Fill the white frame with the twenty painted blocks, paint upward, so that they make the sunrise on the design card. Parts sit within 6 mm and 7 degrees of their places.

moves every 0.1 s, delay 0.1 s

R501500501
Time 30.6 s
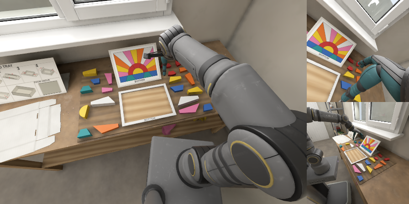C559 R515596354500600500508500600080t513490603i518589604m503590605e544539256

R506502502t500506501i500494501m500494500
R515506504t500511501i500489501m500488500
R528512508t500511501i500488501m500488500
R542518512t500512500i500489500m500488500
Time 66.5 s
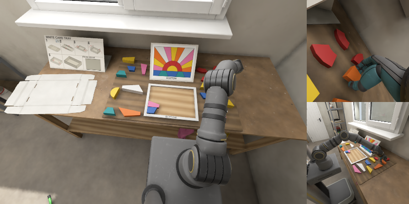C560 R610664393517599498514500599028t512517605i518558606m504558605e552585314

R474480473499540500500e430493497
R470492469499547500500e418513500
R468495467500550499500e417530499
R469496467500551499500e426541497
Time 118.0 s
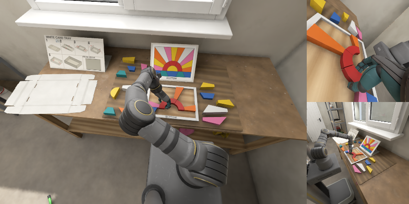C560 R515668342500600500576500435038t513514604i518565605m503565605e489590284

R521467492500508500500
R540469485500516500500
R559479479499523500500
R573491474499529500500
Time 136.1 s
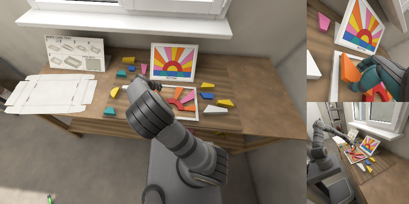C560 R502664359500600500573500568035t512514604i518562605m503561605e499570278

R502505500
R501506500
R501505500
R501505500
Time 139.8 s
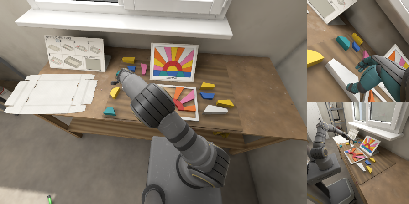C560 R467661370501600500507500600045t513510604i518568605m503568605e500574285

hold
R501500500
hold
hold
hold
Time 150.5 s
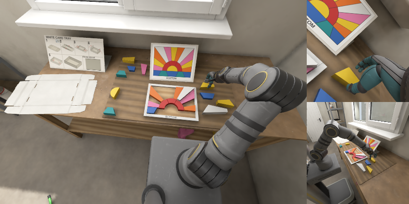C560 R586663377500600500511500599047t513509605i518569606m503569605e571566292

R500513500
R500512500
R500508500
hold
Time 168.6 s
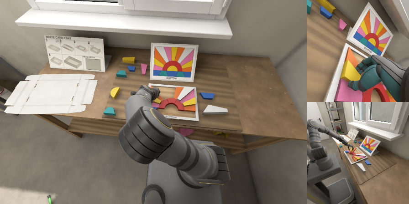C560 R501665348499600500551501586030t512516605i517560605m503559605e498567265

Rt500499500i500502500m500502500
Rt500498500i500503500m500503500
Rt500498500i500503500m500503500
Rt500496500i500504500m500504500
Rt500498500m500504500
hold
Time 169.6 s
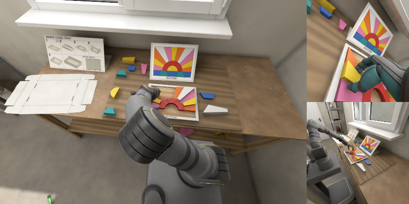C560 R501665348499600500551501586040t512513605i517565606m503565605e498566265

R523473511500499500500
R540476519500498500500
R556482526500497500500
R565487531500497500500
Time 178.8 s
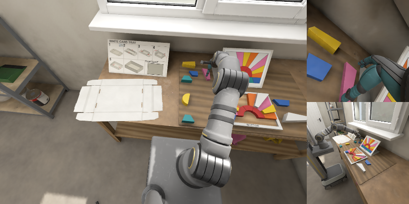C559 R592658411500600500538500593080t512489603i518589604m504589605e560581319

R501519499
R501514500
R500508500
hold
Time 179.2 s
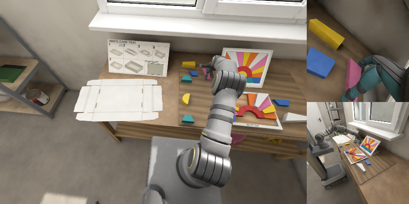C559 R592665411500600500538500593080t512489603i518589604m504589605e561584320

hold
hold
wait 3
R499500496
R498500493
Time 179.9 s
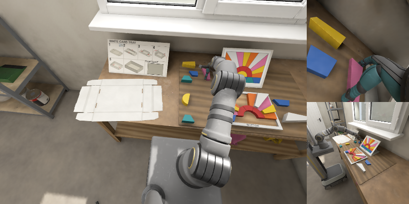C559 R592665411500600500538500593080t512489603i518589604m504589605e561583320

R495500487
R493499483
R491499477
R490499475
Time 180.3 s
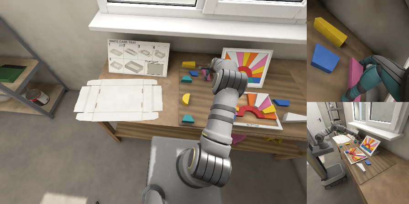C559 R590665406500600500538500593080t512489603i518589604m504589605e559578317

R490500475
R491500478
R493500483
R495500488
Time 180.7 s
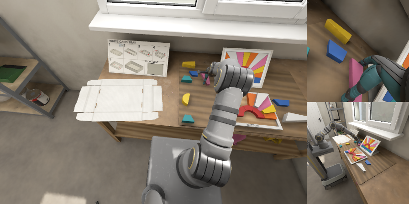C559 R587665399500600500538500593080t512489603i518589604m504589605e558571314

R498498496
R501496501
R502489504
R502484503
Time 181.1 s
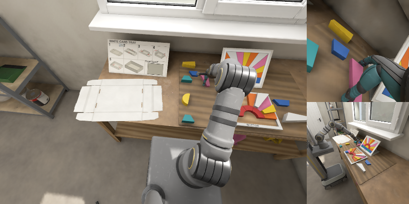C559 R586665397500600500538500593080t512489603i518589604m504589605e557570314

R501480501
R500481500
R500485500
R500490500
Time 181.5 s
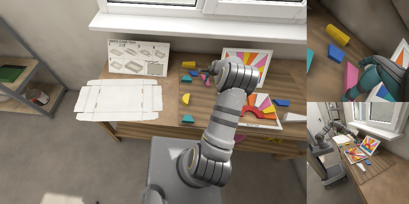C559 R586658398500600500538500593080t512489603i518589604m504589605e557567312

R500494500
hold
hold
hold
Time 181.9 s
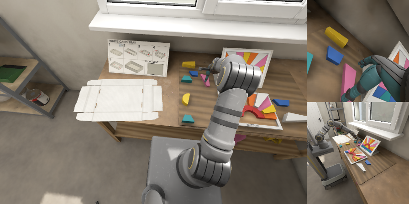C559 R586656398500600500538500593080t512489603i518589604m504589605e557566311

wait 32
R500499500t500502501i500498501m500499500
R497492500500499500500t500511501i500491501m500494500
R491485500500498500500t500517501i500485501m500488500
R475482499500494500500m500488500
R459484499500489500500t500506500i500491500m500488500
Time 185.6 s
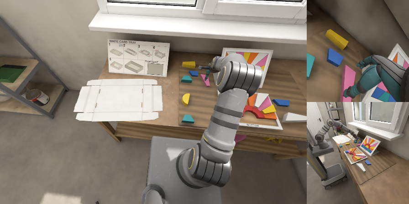C559 R583653398500600500535500594061t512504604i517576605m504579605e555564309

R442491499500485500500t500504500m500495500
R434497500500483500500m500495500
R437505500500484500500t500506500m500501500
R447511500500487500500t500501500m500498500
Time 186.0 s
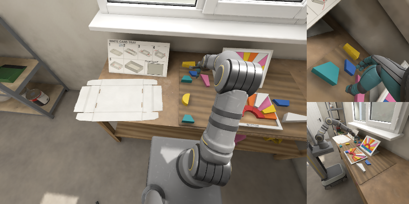C559 R563651398500600500518500598052t512507604i517572606m504573605e550560307

R466515499500491501500t500503500i500499500
R482515499t500499500m500498500
R494510500t500499500
R499505500
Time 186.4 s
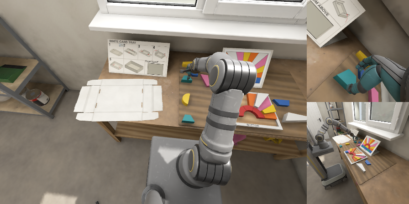C559 R554656397500600500510500600050t512509604i517571606m504572605e548562309

R500502500500500500500
R501500500
hold
hold
hold
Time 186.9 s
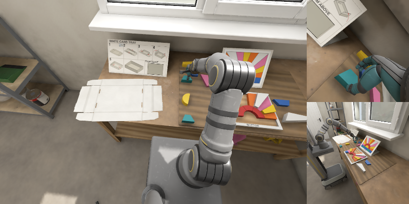C559 R554656397500600500510500600050t512508604i517571606m504572605e548562309

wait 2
R500505500
R500511500
R500514500
R500512500
R500508500
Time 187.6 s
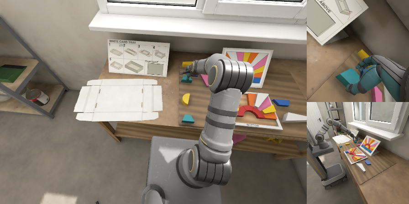C559 R554660397500600500510500600050t512508604i517571606m504572605e548564311

hold
hold
hold
Rt500503500i500499500m500497500
Rt500505500i500496500m500495500
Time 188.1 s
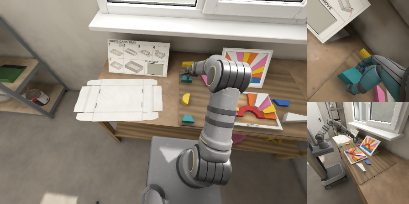C559 R554661397500600500510500600050t512508604i517571606m504571605e548564311

Rm500495500
Rt500505500i500496500m500495500
Rt500504500i500495500m500495500
Rt500504500i500495500m500495500
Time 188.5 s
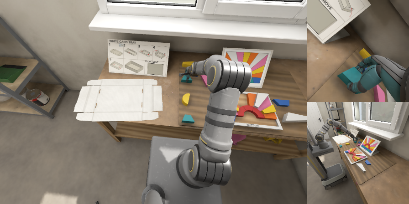C559 R554661397500600500510500600039t513514604i517566606m504565605e548564311

Rt500504500i500494500m500495500
Rt500499500i500498500m500499500
Rt500504499i500497499
Rt501509499i500495499m500498499
R501498500t501513498i500493499m500497499
R501489500t501511498
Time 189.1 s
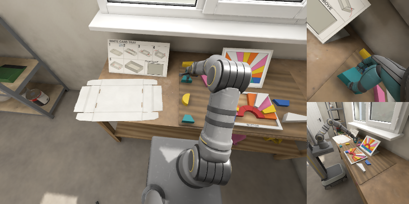C559 R554661397500600500510500600035t513515604i517563605m504563605e548564311

R502478499t501512498i500492498m500495499
R507465493
R515459484
R530466467i500492499m500496499
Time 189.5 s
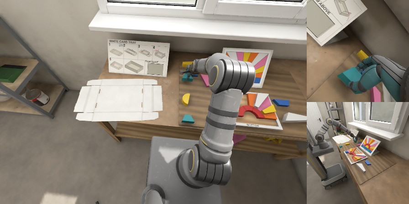C559 R555653396500600500510500600034t513515604i518562605m504563605e550559306

R542479452
R551491442
R554497437
R555499436
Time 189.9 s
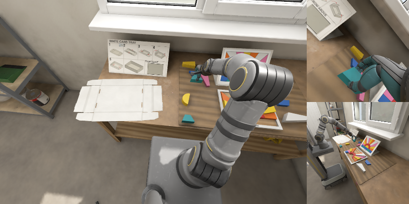C559 R571646378500600501510499599034t513515604i518562605m504563605e560551291

R556500436
R556500436
R556500436
R556500436
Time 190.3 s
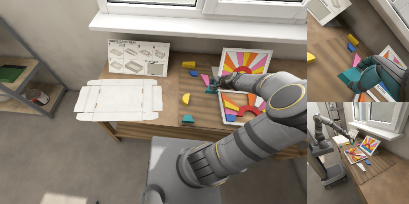C559 R588646359500600501510499599034t513515604i518562605m504563605e572550272

R556500437
R555500437
R553501439
R547507446
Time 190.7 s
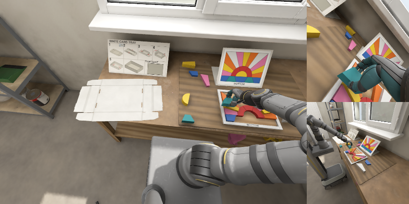C559 R606646338500600501510499600034t513515604i518562605m504563605e578553254

R539513456
R525517471
R514517485
R504512495
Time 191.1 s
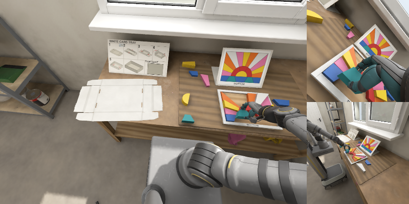C559 R622654314500600501511499599034t513515604i518562605m504563605e585561237

R501507499
hold
hold
hold
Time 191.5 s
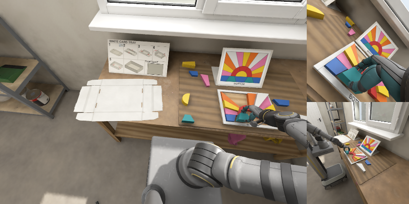C559 R619653323500600500510500600034t513515604i518562605m504563605e583559246

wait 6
R499500501
hold
hold
hold
hold
R500501501
R500503501499500500500
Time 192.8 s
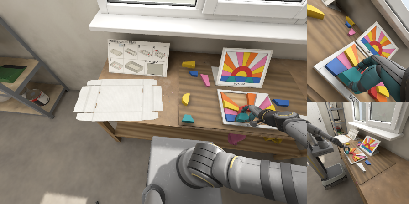C559 R619653323500600500510500600034t513515604i518562605m504563605e583559246

R500505501
R500506501
R500506502
R499505503
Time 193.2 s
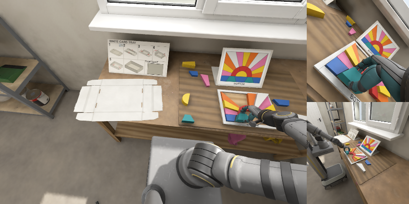C559 R619655323500600500510500600034t513515604i518562605m504563605e584560247

R499505502
R500505501
R500506500
R500506501
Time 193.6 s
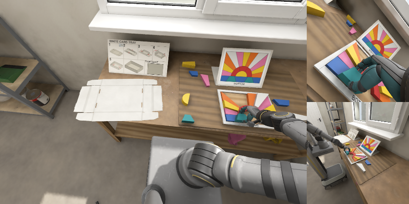C559 R619657324500600500510501600034t513515604i518562605m504563605e585561247

R499505501
R499505501
R500503500
hold
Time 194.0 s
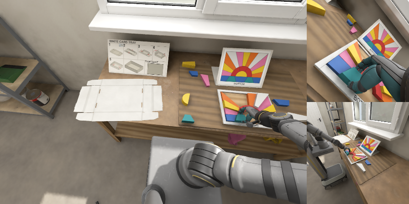C559 R622661314500600500511500599034t513515604i518562605m504563605e589564238

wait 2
Rt500508499i499494499m500497499
Rt500503500i500498500m500499500
Rt500499500i500501500m500501500
Rt500499500i500501500
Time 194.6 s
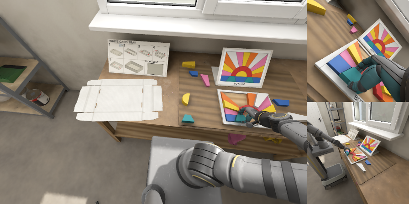C559 R619659324500600500510500600036t513514605i518563606m504563605e586562247

Rt500498500i500502500m500502500
Rt500498500i500502500m500503500
Rt500496500i500504500m500504500
Rt500497500i500504500
Rt500498500
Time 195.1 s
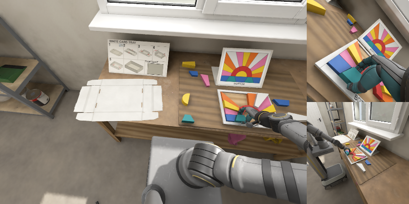C559 R619659324500600500510500600044t513511605i518567606m504568605e586562247

hold
R500498501
R499490502
R498480506500503500500
R491476522500512500500
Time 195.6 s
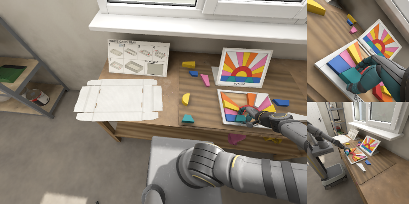C559 R622660314500600500511500599045t513510605i518568606m504568605e587563238

R484479538500521500500
R481487544500523500500
R483493541500521500500
R486497535500519500500
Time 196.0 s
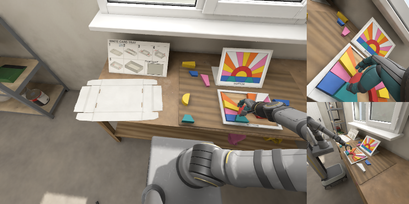C559 R617653327499600499535501594045t513510605i518569606m504568605e579554253

R487499533500518500500
R487499532500517499500
R487499531500516499500
R487498530501515499500
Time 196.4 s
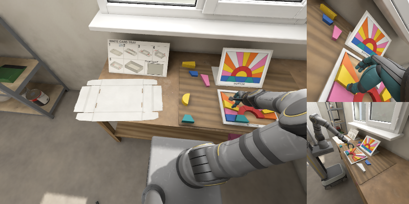C559 R610651346499600499550501586045t513510605i518569606m504568605e566549278

R487499529500515500500
R488498529500515499500e462505539
R488499529500515499500
R487499532500517499500
